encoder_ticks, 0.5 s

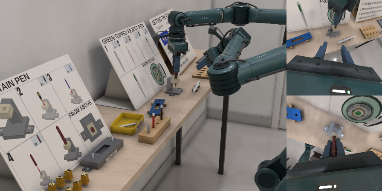R joints 89 15 -89 61 -91 90 -167, 578 -89 105, 0 0 -100, 54 -84 0, 15. L joints 69 32 -77 129 33 -77 -117, 442 -5 155, 65 -41 -64, -53 -85 1, 45. Torso joints 345. Camera 145 1498 579, 32 -88 -34, -94 -34 0
3057,2217,1037,2737,1007,3075,148,15,2838,2408,1171,3516,2429,1168,715,45,345

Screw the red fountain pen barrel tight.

3047,2216,1033,2735,1002,3065,218,14,2838,2408,1171,3515,2429,1169,714,45,345
